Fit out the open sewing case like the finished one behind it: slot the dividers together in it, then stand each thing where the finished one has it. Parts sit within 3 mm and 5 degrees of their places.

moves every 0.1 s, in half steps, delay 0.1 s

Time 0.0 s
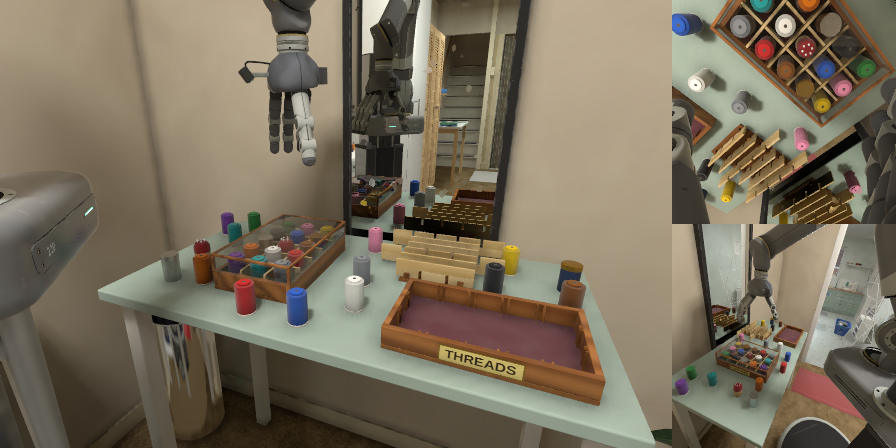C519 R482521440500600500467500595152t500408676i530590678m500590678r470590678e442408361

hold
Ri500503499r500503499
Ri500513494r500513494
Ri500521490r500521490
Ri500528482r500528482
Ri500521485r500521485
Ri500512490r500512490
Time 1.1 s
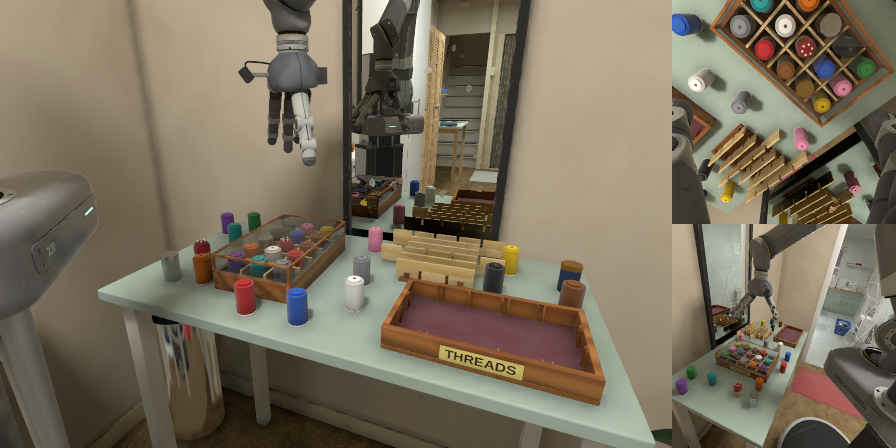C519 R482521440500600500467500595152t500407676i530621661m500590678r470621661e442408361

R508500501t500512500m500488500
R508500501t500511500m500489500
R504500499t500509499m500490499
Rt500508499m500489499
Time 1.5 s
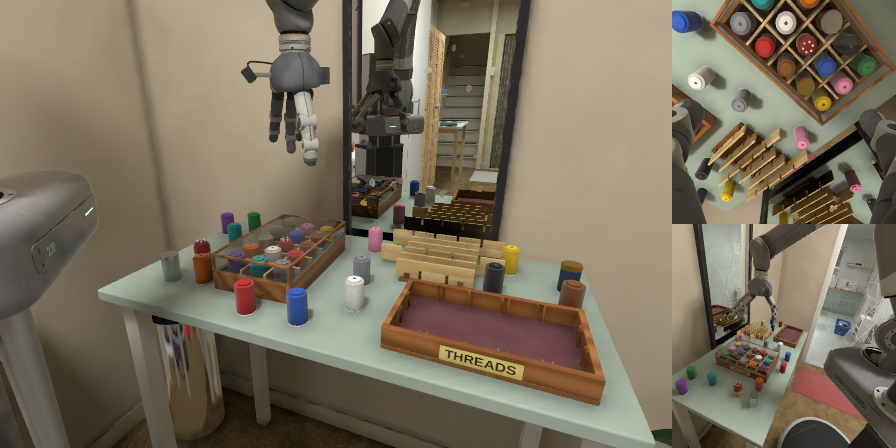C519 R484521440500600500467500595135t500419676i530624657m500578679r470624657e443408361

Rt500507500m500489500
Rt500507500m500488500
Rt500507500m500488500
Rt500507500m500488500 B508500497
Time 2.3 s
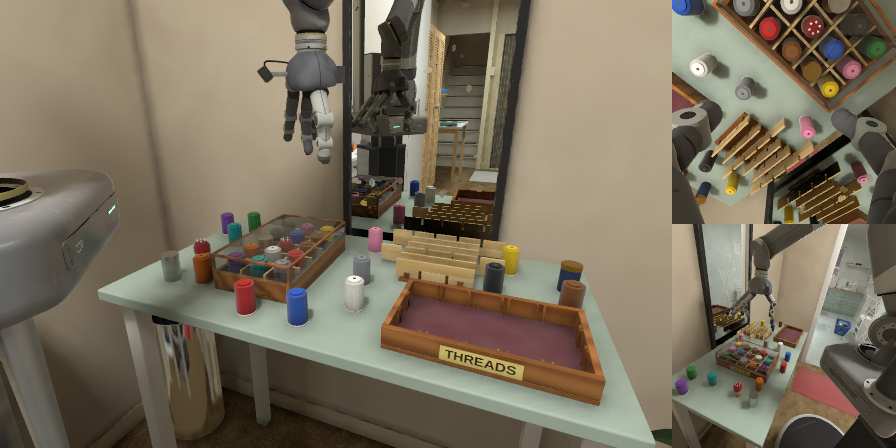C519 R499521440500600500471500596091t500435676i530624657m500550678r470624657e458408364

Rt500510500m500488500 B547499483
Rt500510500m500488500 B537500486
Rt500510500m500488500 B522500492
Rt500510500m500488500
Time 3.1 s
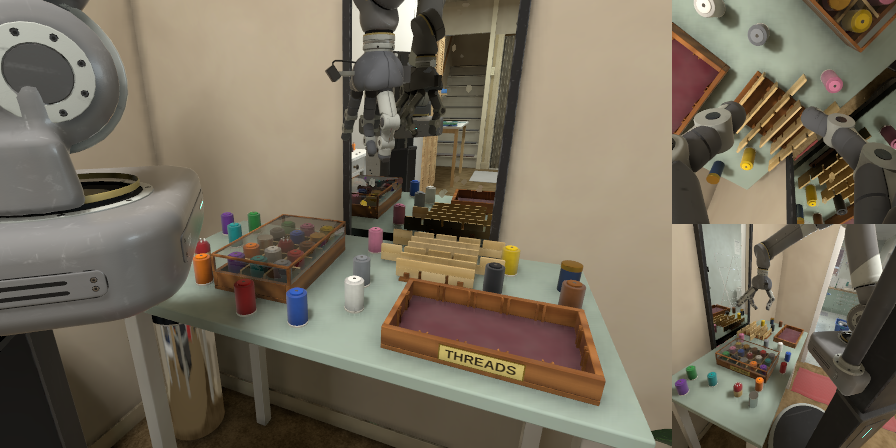C519 R523521441500600500475500597042t500457676i530624657m500522678r470624657e475408366

Rt500513500m500495500
Rt500513500
Rt500514500
Rt500504499m500497499
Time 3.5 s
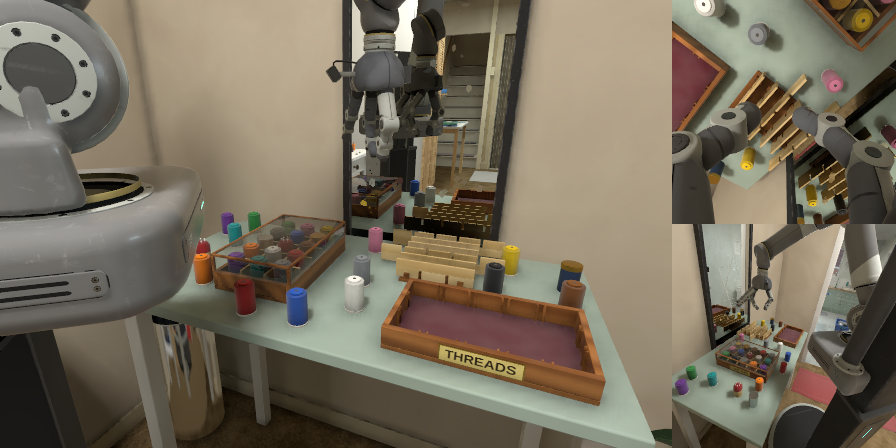C519 R523521441500600500475500597022t500471676i530624657m500517678r470624657e475408366

Rt500508497i500498502m500487495r500498502
R508510500500504500500t500506500i500500499m500501500r500500499
R527530500502514500500t500508498i500499501m500492497r500499501
R546552499504524501500t500500501i500501499m500507502r500501499
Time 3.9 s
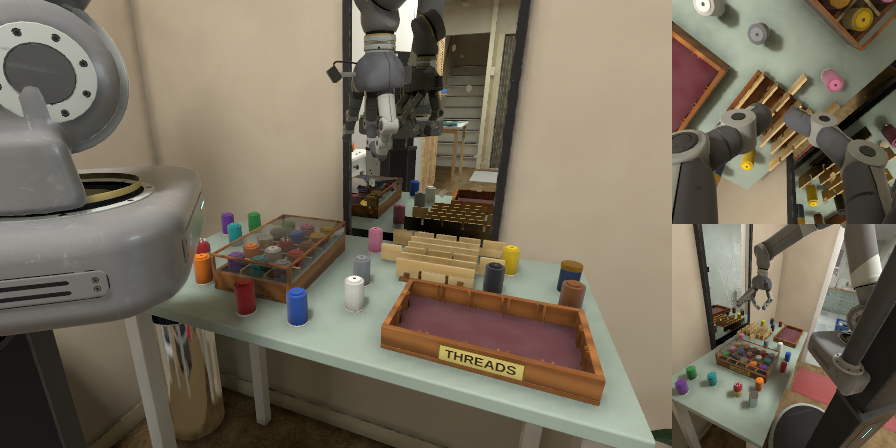C519 R524523441500600500478500598008t500479675i530623659m500511676r470623659e477410367

R560568498506530499500t500501501i500504496r500504496
R566574500506532499500t500500501i500503497m500506502r500503497
R566576498506534499500i500503497r500503497
R566576500506534499500
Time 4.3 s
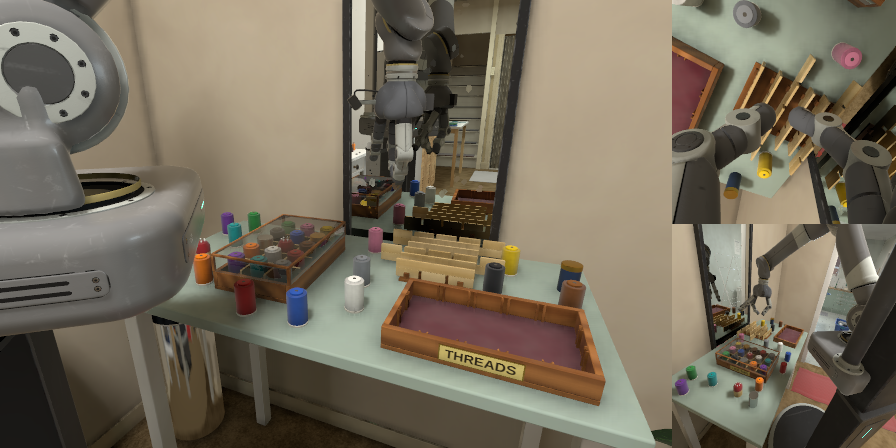C519 R537538441500600503501497600011t500481676i530622659m500515678r470622659e488418373

R566578498507534498500
R566576500509534498500
R564572499507532498500
R556562499505528497500
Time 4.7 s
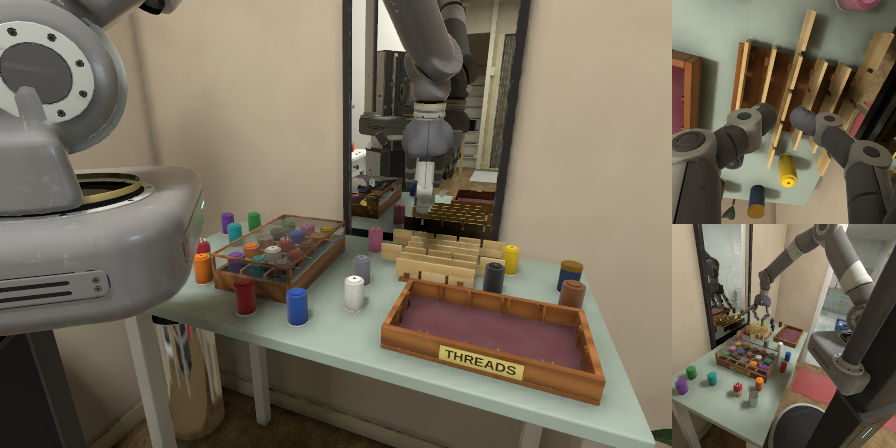C519 R551555441501600508527492596011t500481676i530622659m500516678r470622659e498429378

R539546499505520495500
R525528500505512497500
hold
hold
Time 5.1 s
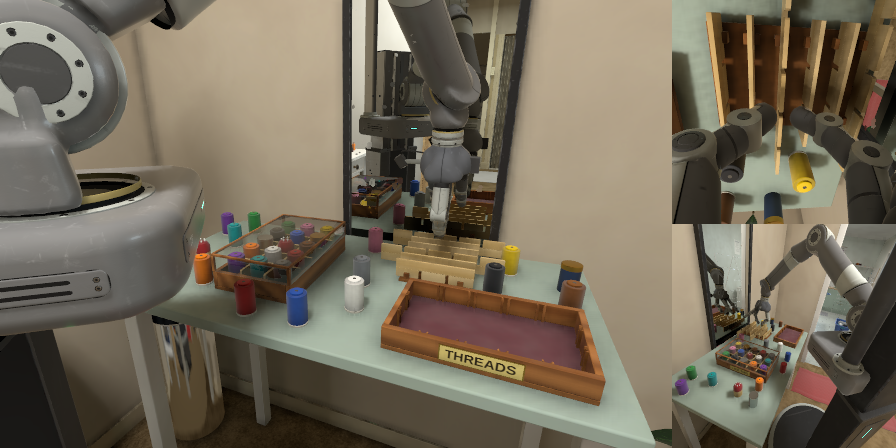C519 R559564441504599510539489591011t500481676i530622659m500516678r470622659e502434379

R500498500500500498500
hold
hold
R500518502
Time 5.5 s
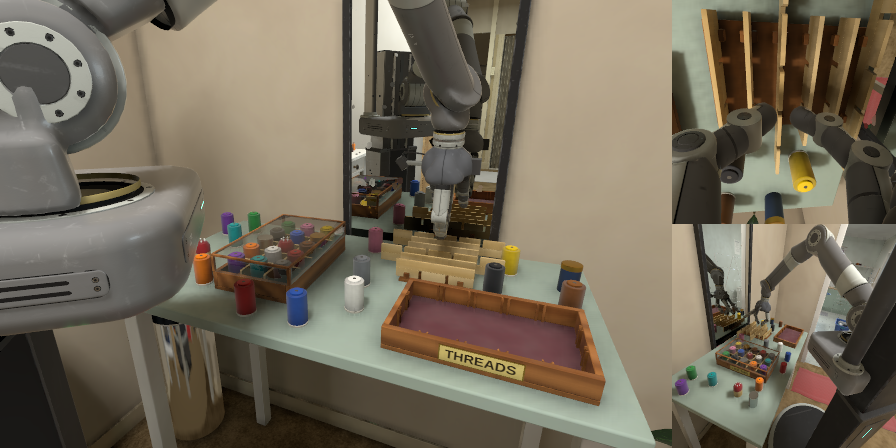C519 R559564441504599510539489591011t500481676i530622659m500516678r470622659e502433379

R499538504
R501550504
R501552502
R500542500
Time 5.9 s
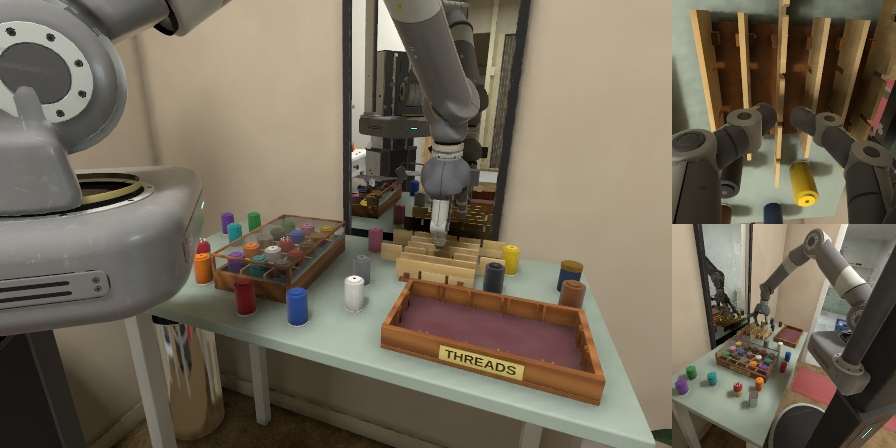C519 R559572442504599510539489591011t500482676i530622659m500516678r470622659e505439382

R499528498t500504500i500503497m500497500r500503497
R500516498t500505500m500496500
R500508498t500505500m500496500
R500502500t500505500i500503497m500496500r500503497
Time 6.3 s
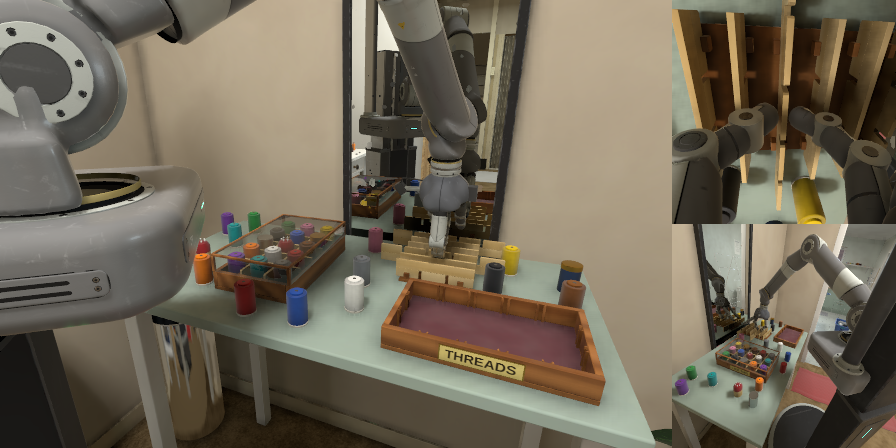C519 R559578442504599510539489591005t500485676i530622660m500513678r470622660e506442383

Rt500505500m500495500
Rt500504498i500503497m500493497r500503497
Rt500512494i500500499m500480490r500500499
R499500498t500520489i500496503m500469482r500496503
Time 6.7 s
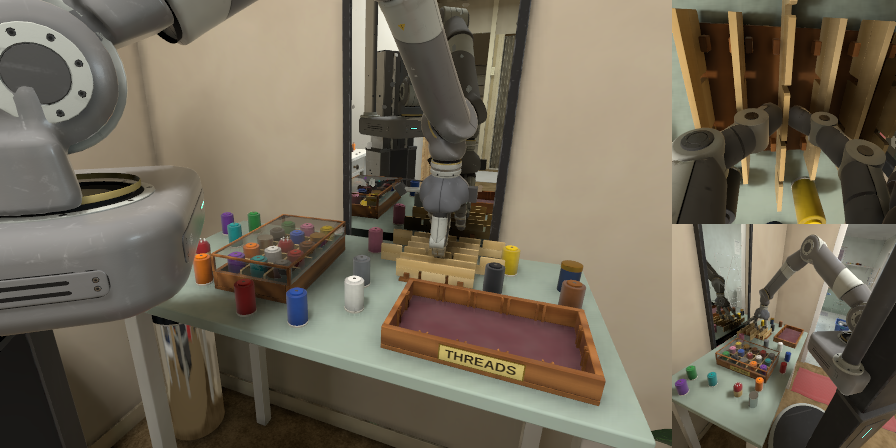C519 R559578442504599510539489591001t500487676i530621661m500511678r470621661e506442383

R495500488t500522488i500493505m500467480r500493505
R491498479t500522489i500494504m500467481r500494504
R490498473i500496503r500496503
R488500472
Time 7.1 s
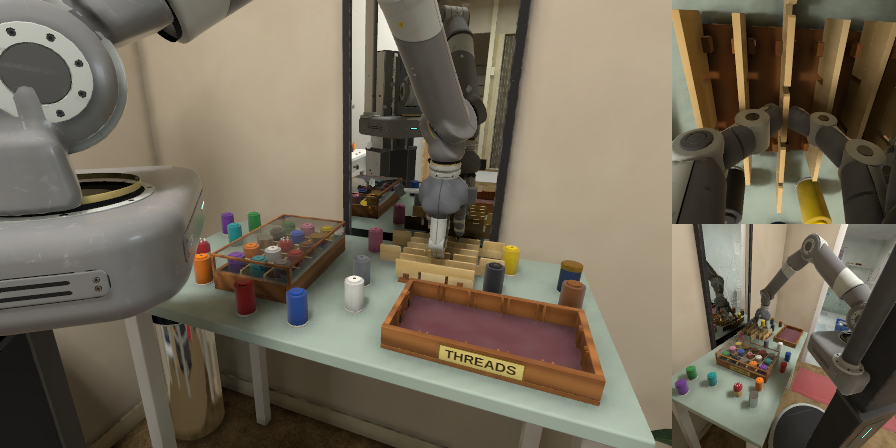C519 R558578439505599510539489591000t500489675i530608670m500510677r470608670e505439381

R488500474i500501499r500501499
R491498477
R495500486
hold
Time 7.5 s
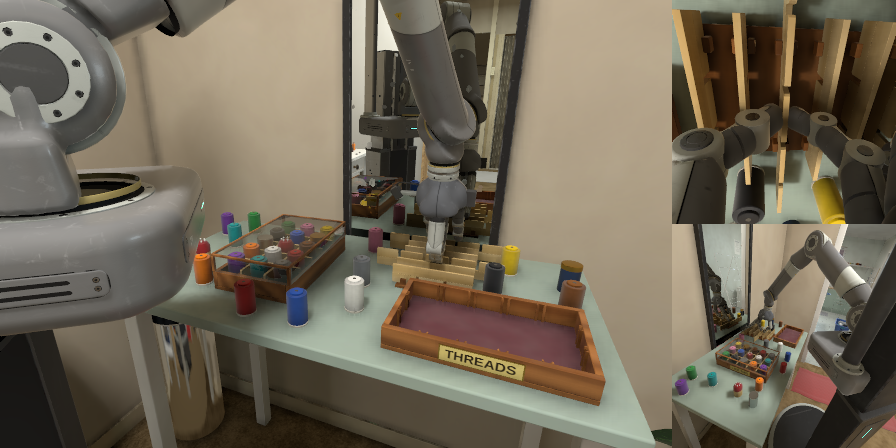C519 R556578434505599510539489591000t500489675i530605672m500510677r470605672e505437379

hold
hold
R500478500
R500454500
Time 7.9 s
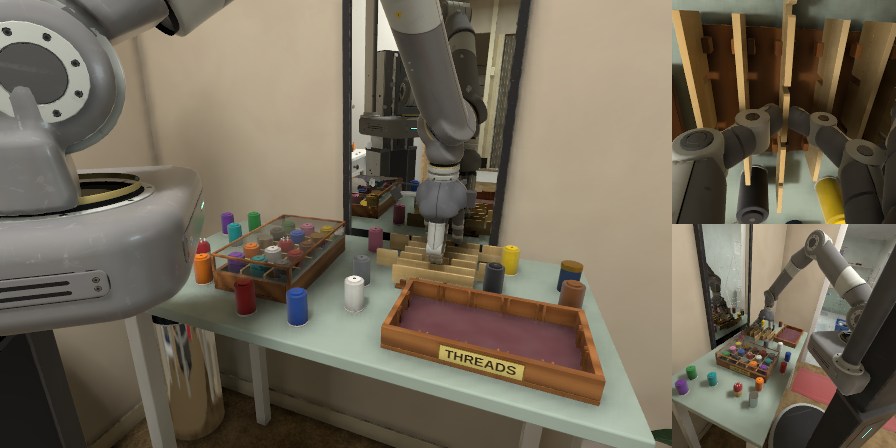C519 R556577433504599510539489591000t500489675i530603673m500510677r470603673e504436379

R500426498
R500414490
R501424463
R502444433500502502500
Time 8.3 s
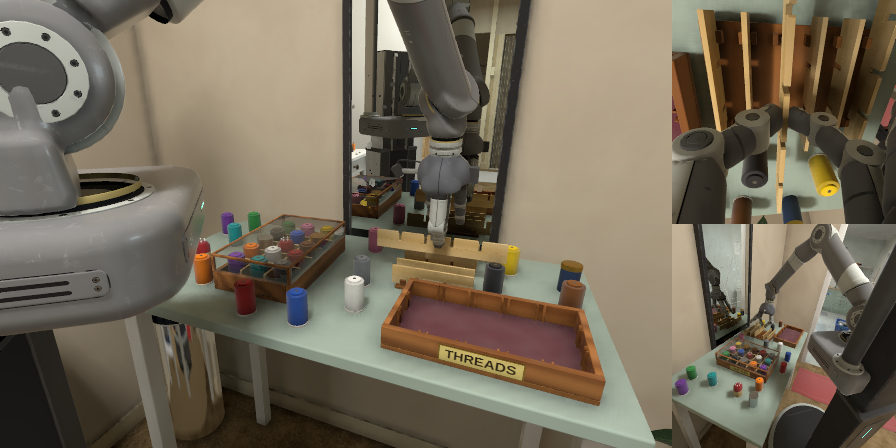C519 R556562432505599511539488591000t500489675i530603673m500510677r470603673e499426372

R503468412
R504488402
R505498398500502502500
R505498398501502504500
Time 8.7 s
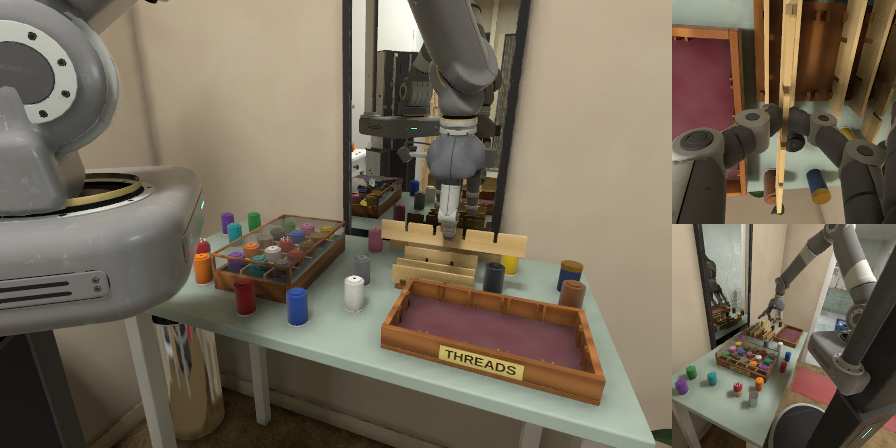C519 R556556409504599511540489591000t500489675i530603673m500510677r470603673e497418360

R505498398
R504498400
R502498400500502502500
R504502402
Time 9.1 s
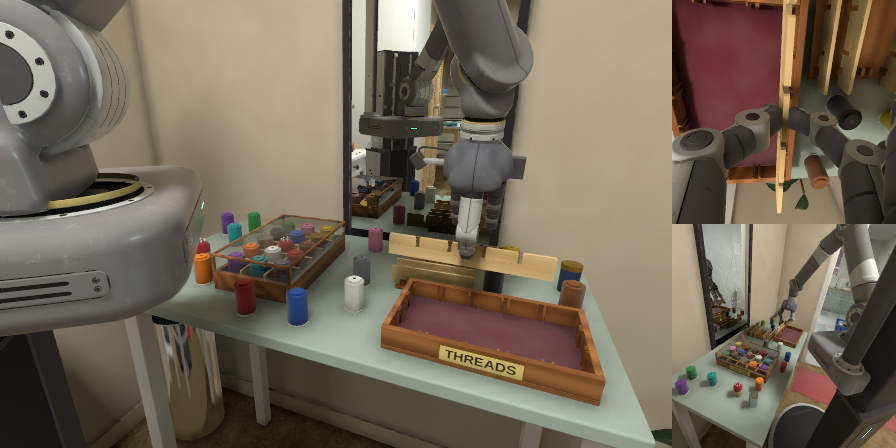C519 R557556387503599511541488590000t500489675i530603673m500510677r470603673e496414347

R503524412501502502500
R503544431502502500500
R502546459
R499536485502500499500
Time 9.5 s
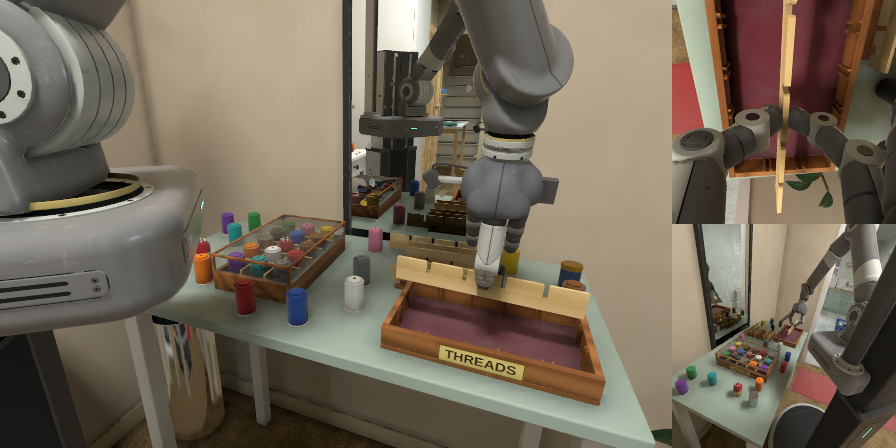C519 R558562372502599513542487590000t500489675i530603673m500510677r470603673e500417339

R499520498
R499510498
hold
hold
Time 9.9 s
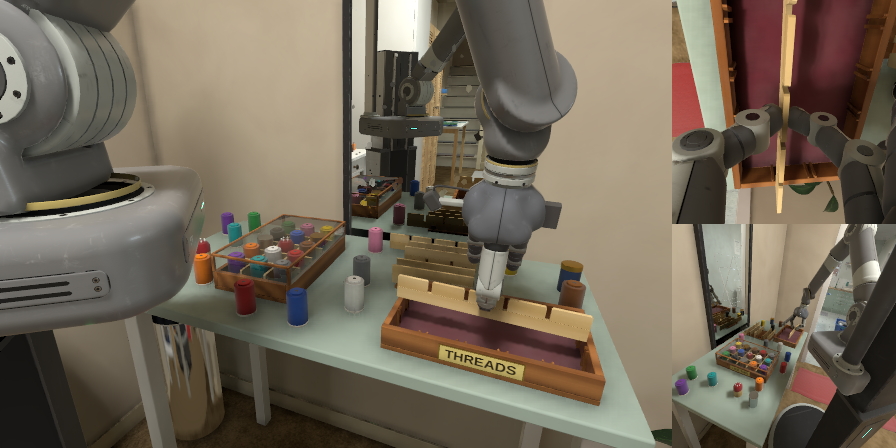C519 R558566371503599514542486590000t500489675i530603673m500510677r470603673e502418339

hold
R504506501495498503500
R506514501493498504500
R503518503495498503500
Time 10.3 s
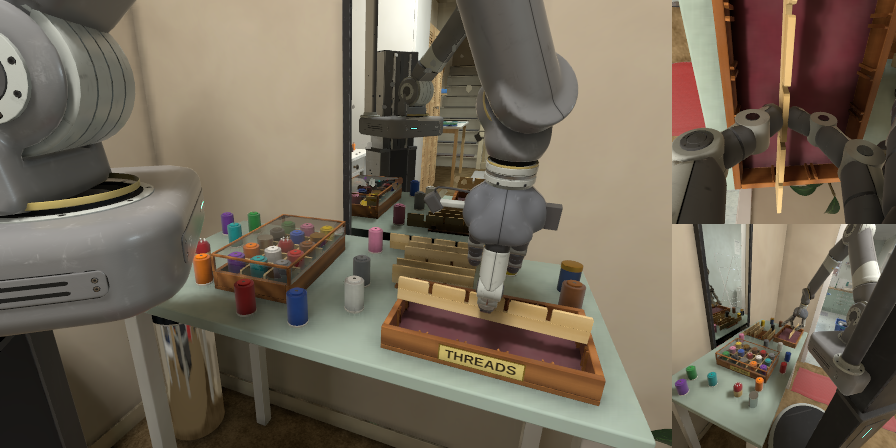C519 R558568371501599511542489590000t500489675i530603673m500510677r470603673e503419341

R500516500
R502508499
R502506499
R502508499499500498500
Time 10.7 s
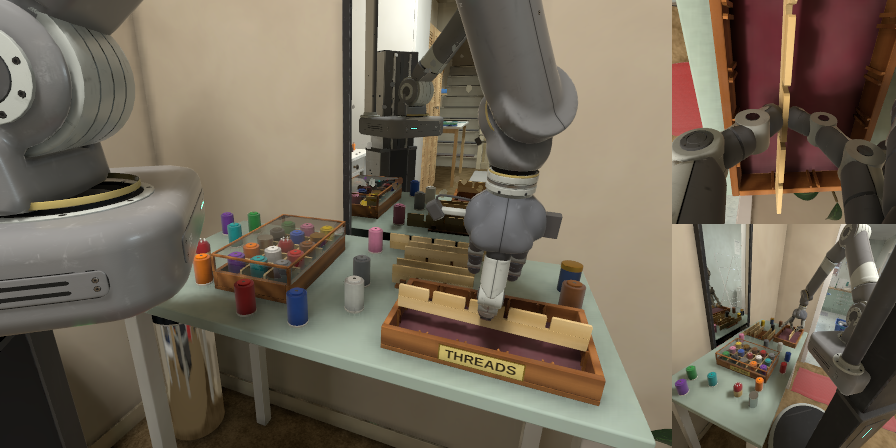C519 R558570372500599511541490591000t500489675i530603673m500510677r470603673e505421341

R500514498497500495500
R500522500497500495500
R498530501
R498534500
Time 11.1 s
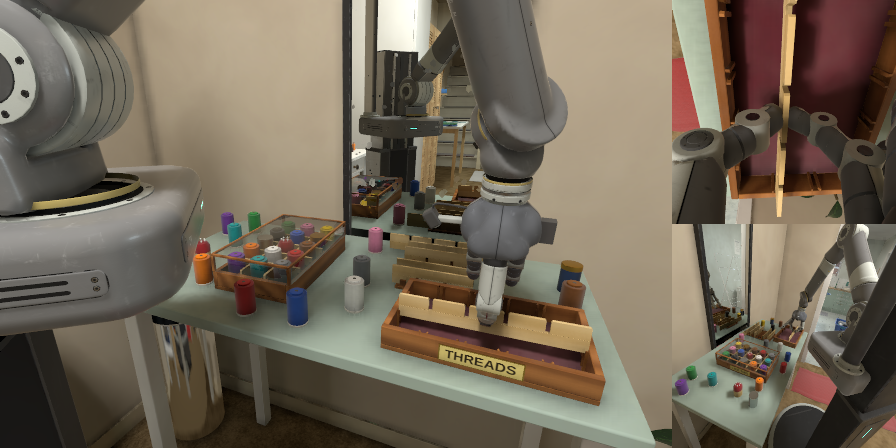C519 R558574372503600509541491591000t500489675i530603673m500510677r470603673e506423344

R500532498
R500528498
R500522500
hold
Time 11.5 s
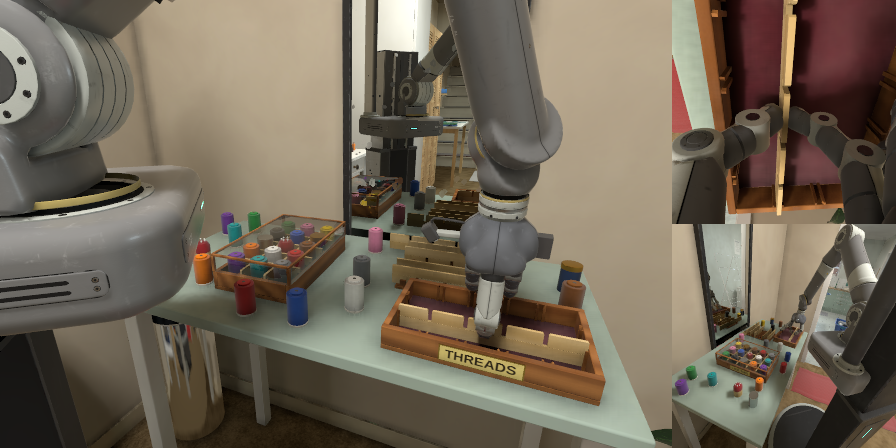C519 R558578371503600509541491591000t500489675i530603673m500510677r470603673e509425345

R498510500
R498510500500500500500
hold
hold
hold
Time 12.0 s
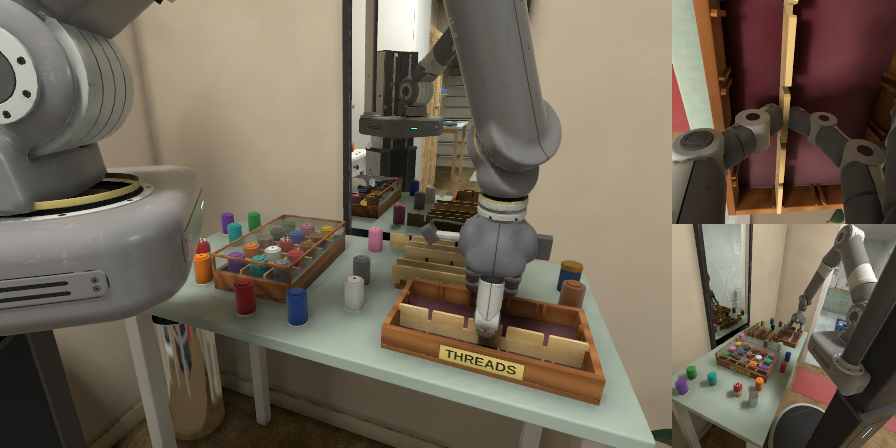C519 R559578372504600509541490591000t500489675i530603673m500510677r470603673e509425345

R499506498t500518492i500505497m500471485r500505497
R499504498t500507497i500502499m500487495r500502499
R498502500t500499500i500500501m500500501r500500501
Rt500498500m500502500
R498504500t500497500m500503500
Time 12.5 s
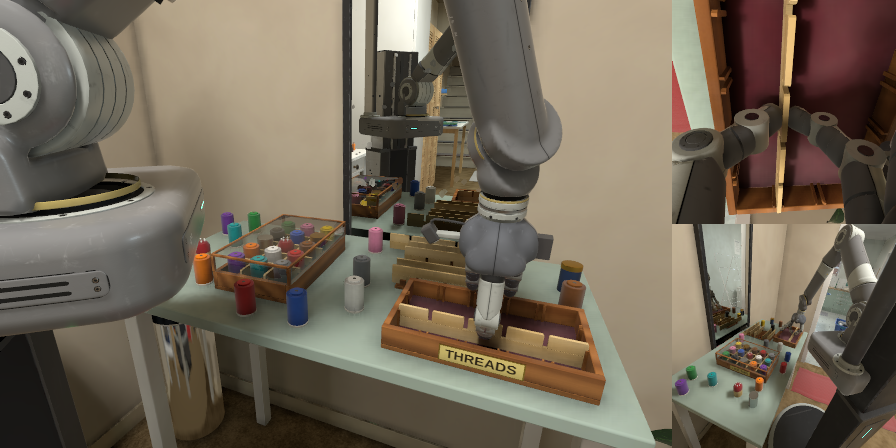C519 R558578372504600509541490591002t500487675i530603673m500512678r470603673e509425344

Rt500497500m500502499
Rt500497500i500503498m500502500r500503498
Rm500501500
R500484500i500507495m500501500r500507495
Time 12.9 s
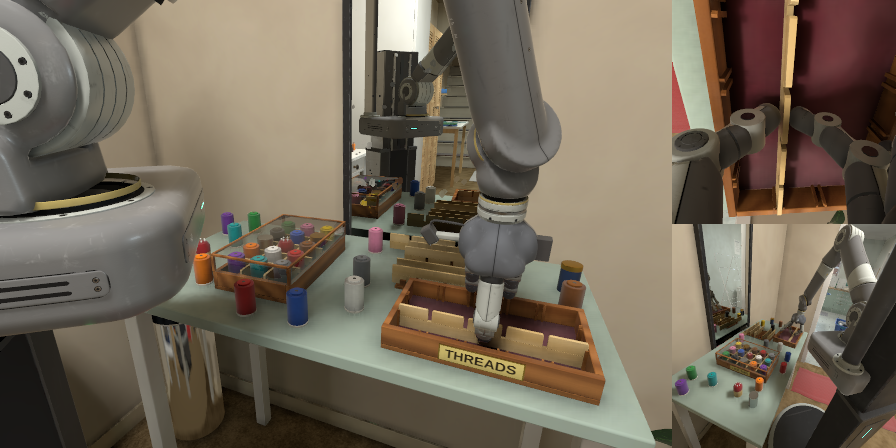C519 R558579371504600509541490591007t500484675i530604673m500514678r470604673e509425345

R500456500t500498500i500513491m500501500r500513491
R501430506i500513491m500502500r500513491e457460500
R501418521i500512491r500512491e451458506
R501434529500508500500i500508494r500508494e460468513
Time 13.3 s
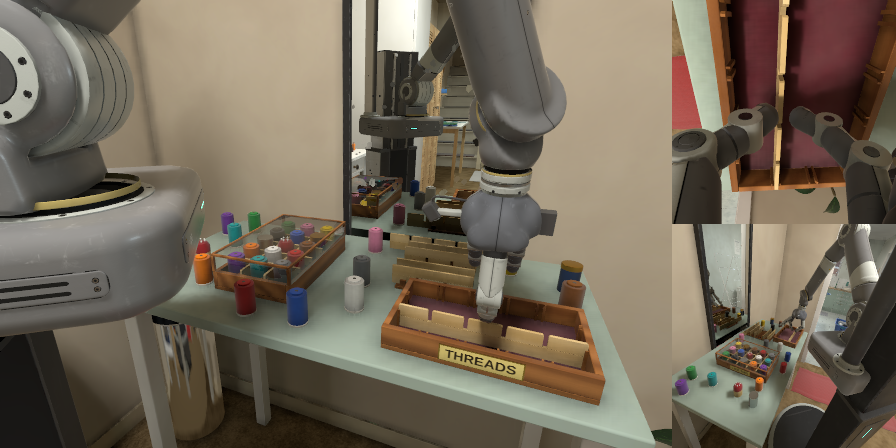C519 R558565373504600509541490591010t500482675i530618663m500516678r470618663e500418344

R503466523500524500500i500505495r500505495
R502490517500534502500i500505495r500505495
R502498519500534502500
R502500525500534500500
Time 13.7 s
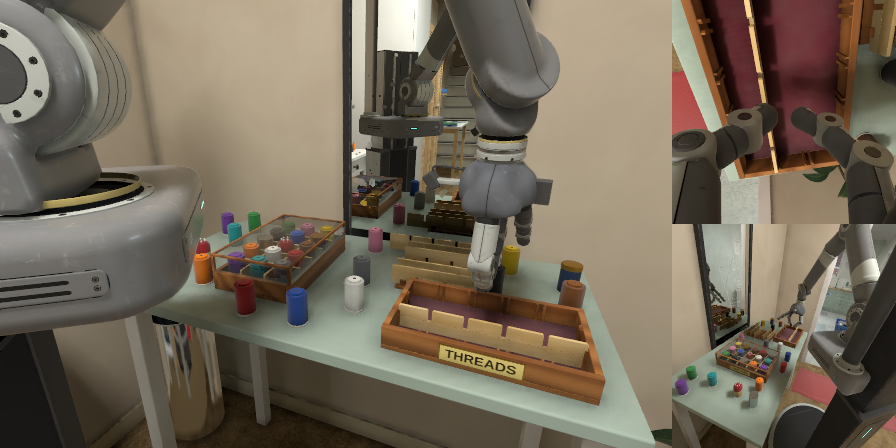C519 R559560378505600508559491580011t500482675i530623658m500516678r470623658e497415349

R503502530500534500500
R502502533500534500500
R502502533500534500500
R502500533500534500500
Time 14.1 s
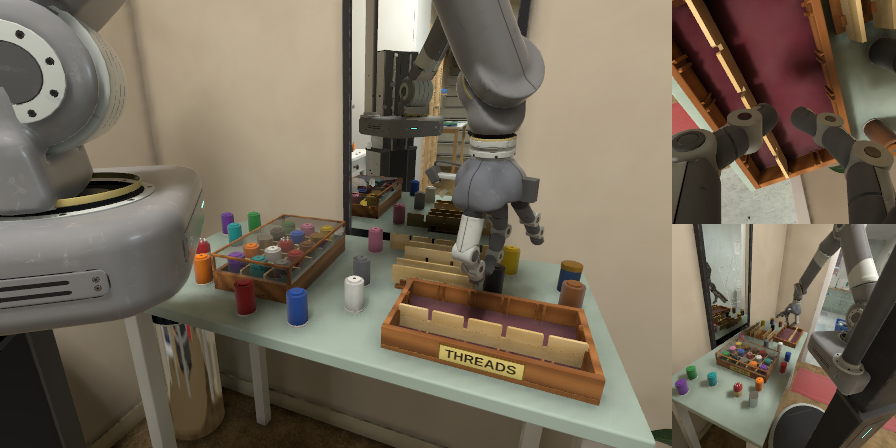C519 R559561385507600506579491561011t500482675i530624657m500516678r470624657e495416357

R504500534500534500500
R504502536500534500500
R502502535500534500500
R504500534500534498500
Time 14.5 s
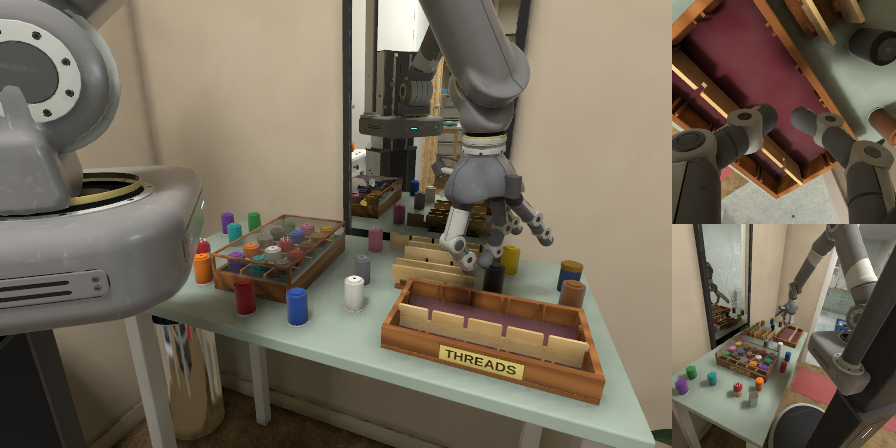C519 R560561393508600504592491538011t500482675i530624657m500516678r470624657e494418365

R502500533500534498500
R502502533500534500500
R504502534500534500500
R504502534498534500500
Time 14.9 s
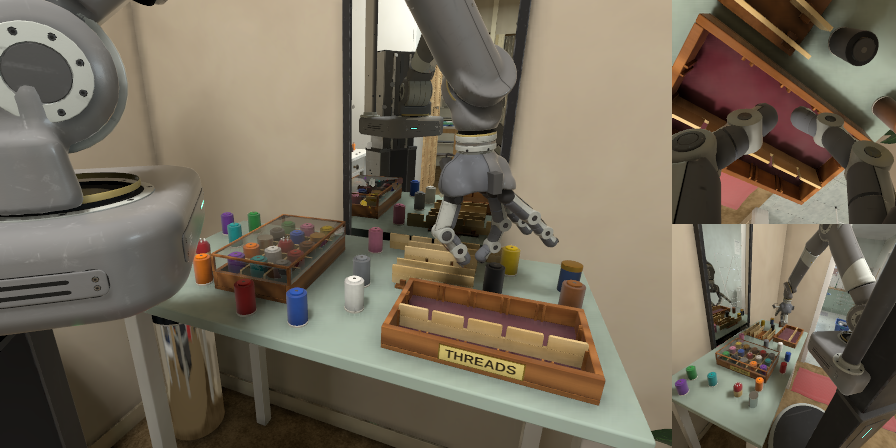C519 R561561400509600502599491512011t500482675i530624657m500516678r470624657e492421373

R502500533500534500500
R502502535500534500500
R504502534500534500500
R504502534500534500500
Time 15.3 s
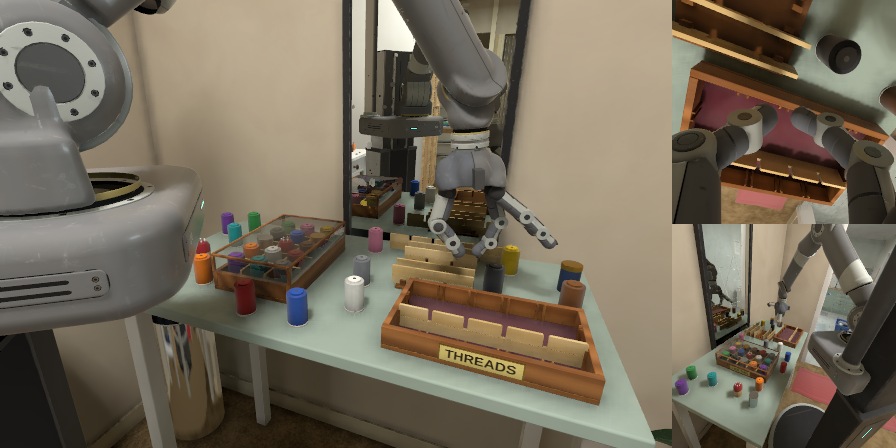C519 R562562409509600499598491482011t500482675i530624657m500516678r470624657e490424381

R504500534500534500500
R502500533500532500500
R504502534500532500500
R504502534500534500500
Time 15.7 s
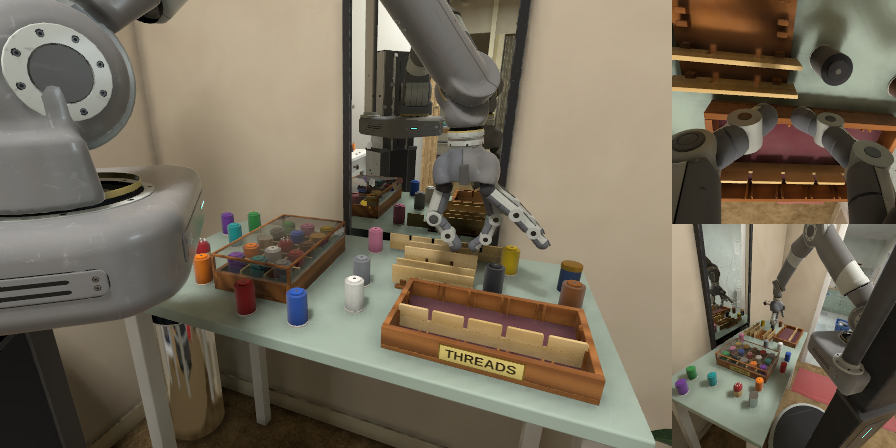C519 R562562415508600497591491460011t500482675i530624657m500516678r470624657e488428389

R504502536500534500500
R504502534500534498500
R504502534500534498500
R502500533500534500500
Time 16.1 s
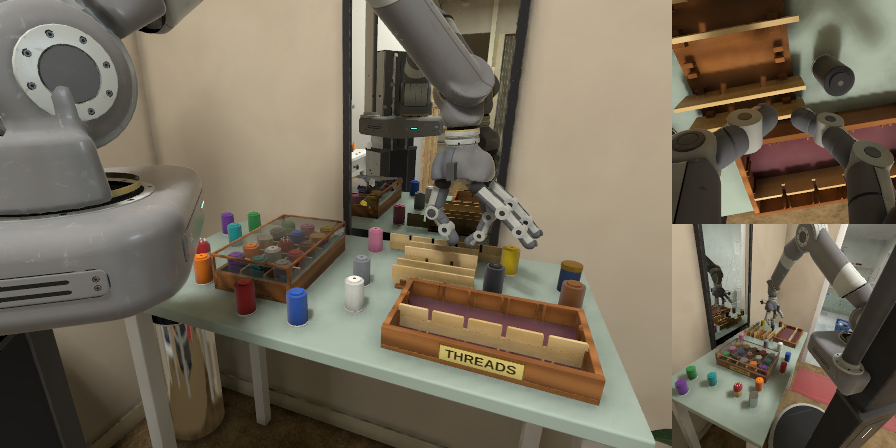C519 R563562423507600495577491437011t500482675i530624657m500516678r470624657e486434395

R502500533500534500500
R504502534500534500500
R504502532500534500500
R504502534500534500500
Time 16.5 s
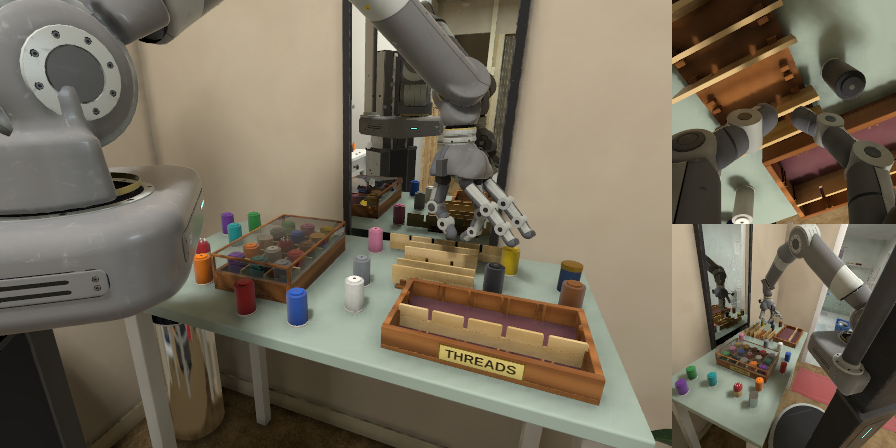C519 R564562430505600493558491419011t500482675i530624657m500516678r470624657e485439401

R504502534500534500500
R504502534500534500500
R502502533500532500500
R502502533502532500500
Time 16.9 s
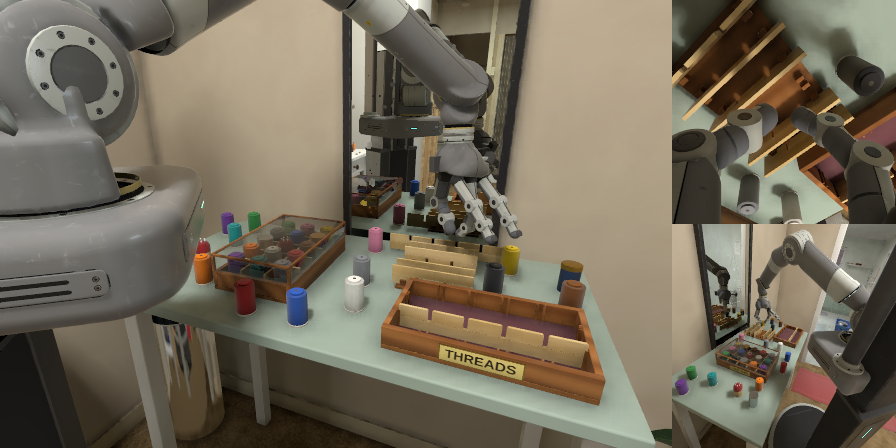C519 R565563438503600491535491407011t500482675i530624657m500516678r470624657e484446406

R504500532502534500500
R504500534500534500500
R504502534500534500500
R504502534500534500500
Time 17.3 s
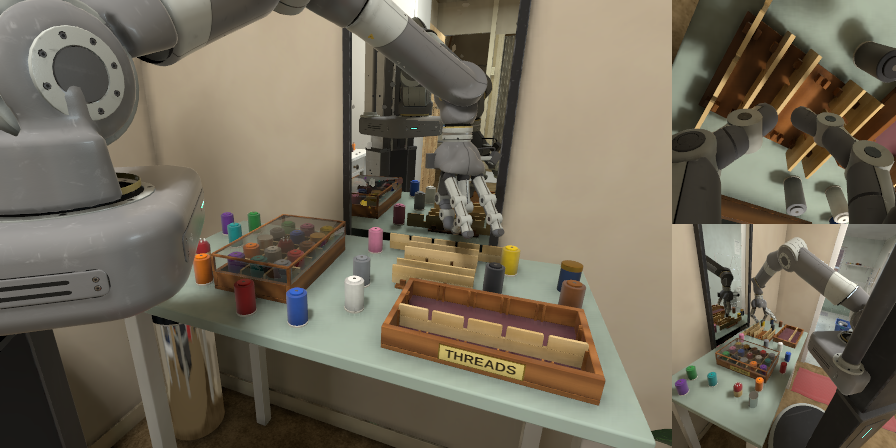C519 R565563446501600491509491401011t500482675i530624657m500516678r470624657e485453410

R504502532500534500500
R502502533502534499500
R502502533502534499500
R504500532500532500500
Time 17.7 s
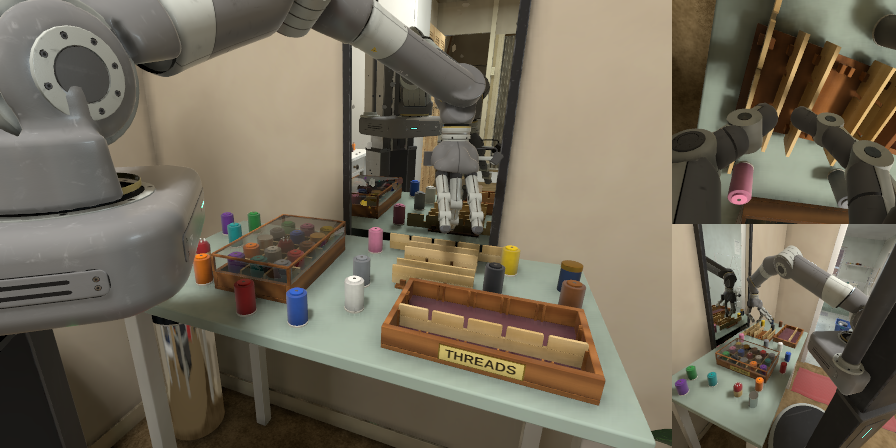C519 R566563453499600492482492402011t500482675i530624657m500516678r470624657e486460412

R505502528500530500500
R504502524500526500500
R502500519502520500500
R501500513502512500500
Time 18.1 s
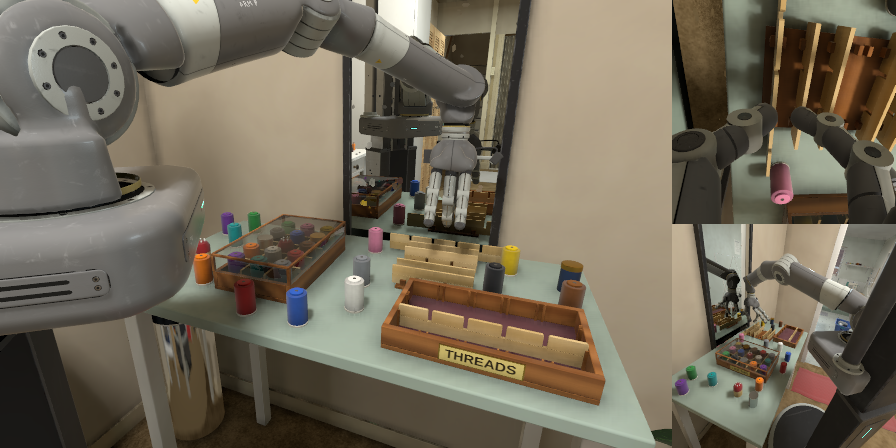C519 R567564459497600492463491408011t500482675i530624657m500516678r470624657e489467413

hold
hold
R500500500500500500500
hold
hold
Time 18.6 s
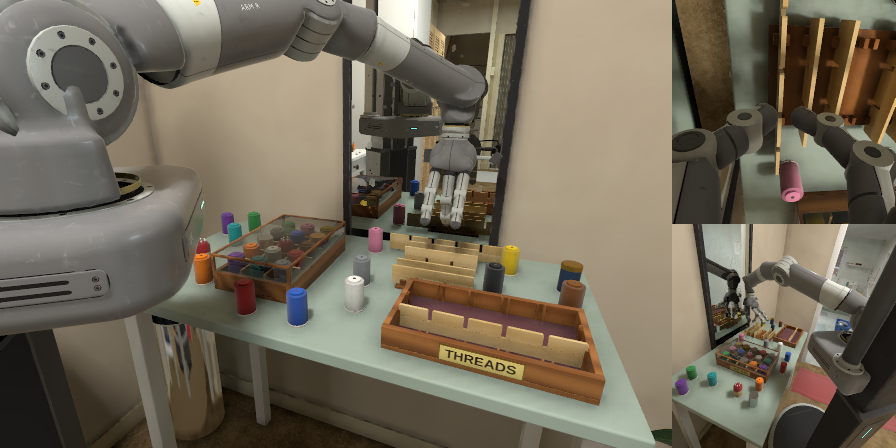C519 R567564460497600492461491408011t500482675i530624657m500516678r470624657e489468413

R499518498
R497538497
R499552498
R500552500
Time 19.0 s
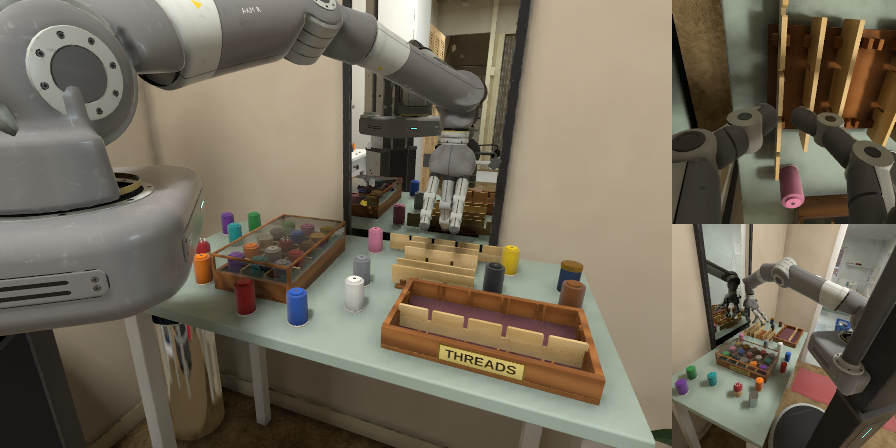C519 R566569459496600492461491408011t500482675i530624657m500516678r470624657e490471414

R500540500
R498528500t500503500m500497500
R500516500t500504500m500496500
R500508498
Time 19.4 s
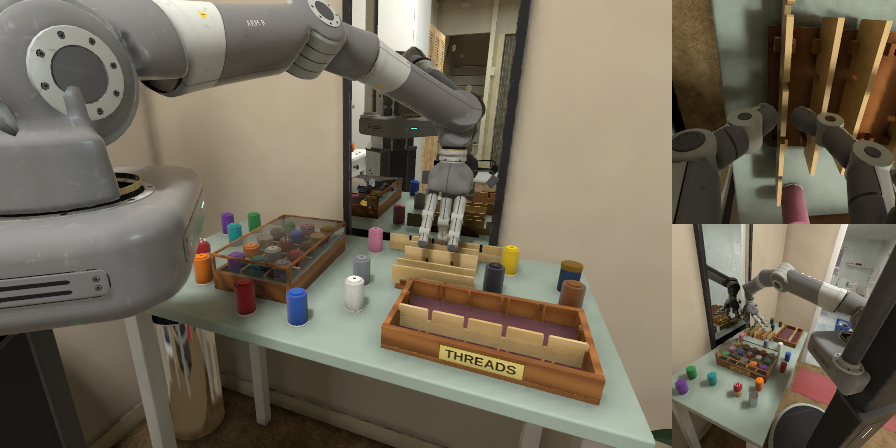C519 R566578459496600492461491408009t500483675i530624657m500515678r470624657e491475414

Rt500504500m500496500
Rt500504500m500496500
Rm500496500
R500500500t500506497i500498502m500489495r500498502
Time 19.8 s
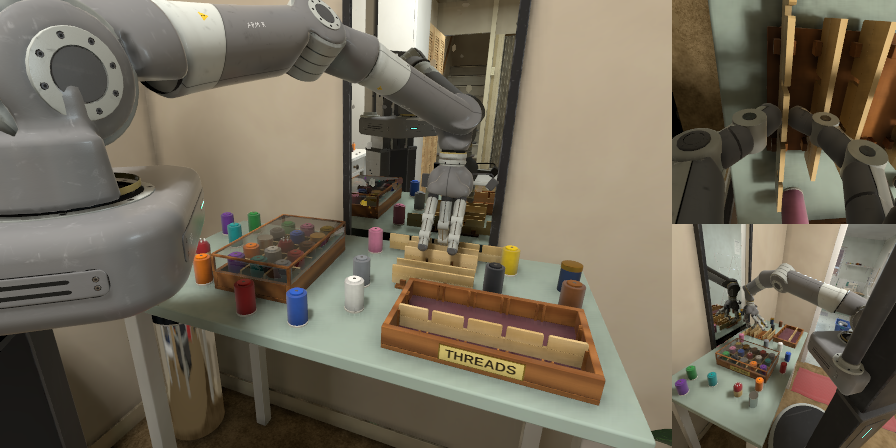C519 R566578459497600492461491408002t500487676i530624657m500512678r470624657e491475414

R500496500t500514493i500495505m500476488r500495505
R500478500t500521488i500493506m500467480r500493506
R500456500i500492506r500492506
R499428496t500521489i500492506m500467481r500492506
R500412490i500492506r500492506
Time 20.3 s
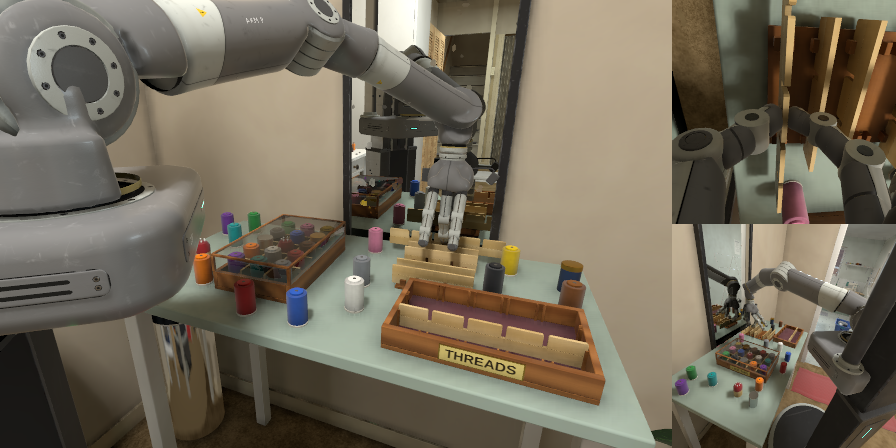C519 R566572459497600492461491408000t500489674i530616664m500510677r470616664e489469414

R499422463i500492505r500492505e475438492
R496446431i500492505r500492505
R495472410498502500500i500492505r500492505
R496488400i500492505r500492505
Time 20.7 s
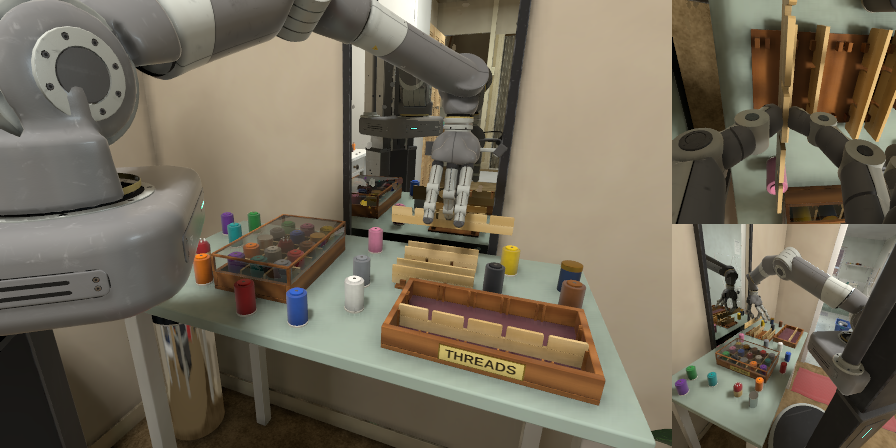C519 R566557449497600493461492408000t500489674i530607670m500510677r470607670e484454411

R497498396i500492505r500492505
R499498397498500500500
R497498396499502498500i500496502r500496502
R496496398
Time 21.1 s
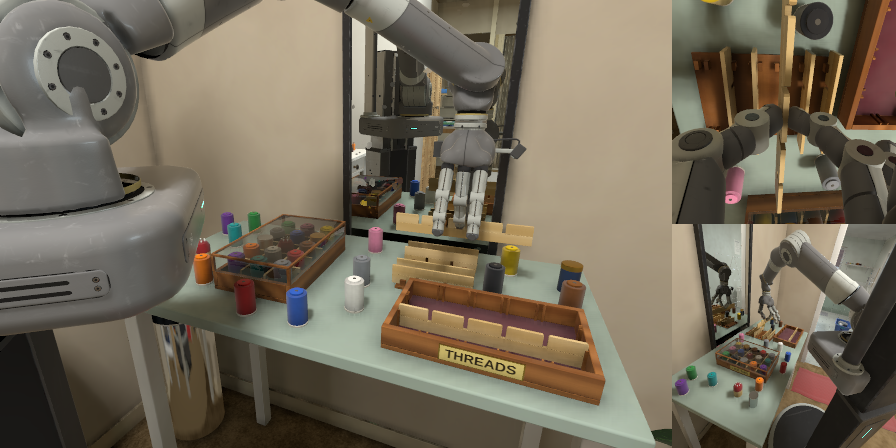C519 R565556426498600492460492409000t500489674i530599675m500510677r470599675e481442406

R494496398
R496498398498500500500i500498500r500498500
R496498398
R498502399496502499500t500520490i500498501r500497501
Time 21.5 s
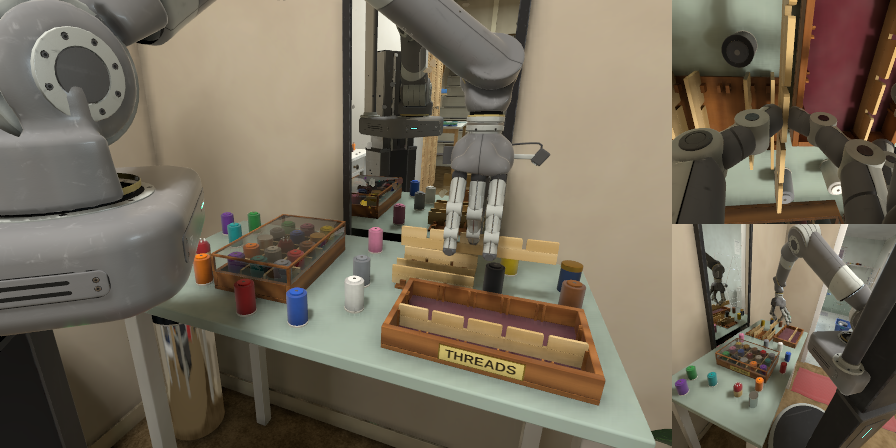C519 R564556403499600492460492409000t500489674i530596676m500510677r470596676e482434399

R497522413
R498542432496500501500
R500546459496500501500
R500538484496500501500
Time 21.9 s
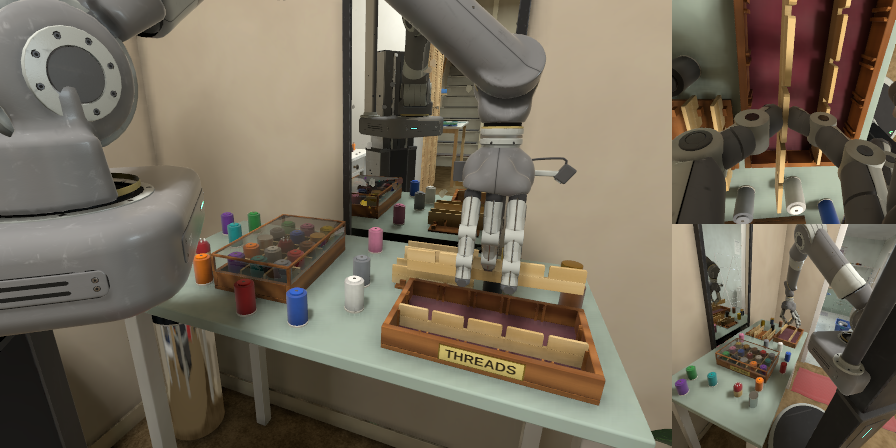C519 R564562385499599490459490409000t500489674i530595676m500510677r470594676e486434396

R499522498
R500510500
hold
hold
